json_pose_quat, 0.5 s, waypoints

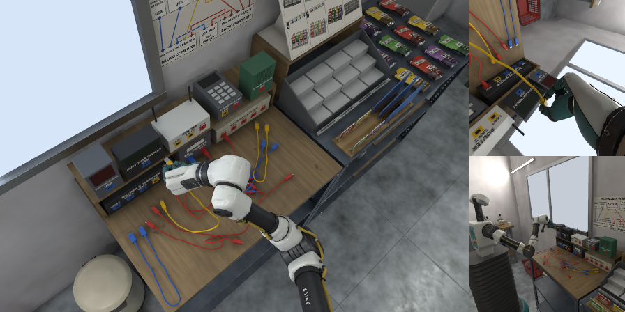R 570 -384 1137, 80 -37 -47, 27 92 -27, 4, tips 16 33 124, 16 58 126, 7 45 62, -10 43 56, -22 42 51. Base. Camera 212 -91 1967, 25 -44 -86, -82 -57 5
{"arm": {"position": [0.570, -0.384, 1.137], "rotation": [0.478, 0.052, 0.856, -0.189], "gripper": 0.004, "thumb": [0.016, 0.033, 0.124], "index": [0.016, 0.058, 0.126], "middle": [0.007, 0.045, 0.062], "ring": [-0.010, 0.043, 0.056], "little": [-0.022, 0.042, 0.051]}, "base": [0.000, 0.000, 0.000]}

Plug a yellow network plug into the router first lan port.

{"arm": {"position": [0.563, -0.445, 1.119], "rotation": [0.397, 0.017, 0.901, -0.173], "gripper": 0.000, "thumb": [0.017, 0.046, 0.120], "index": [0.018, 0.045, 0.121], "middle": [0.007, 0.045, 0.063], "ring": [-0.010, 0.042, 0.056]}}
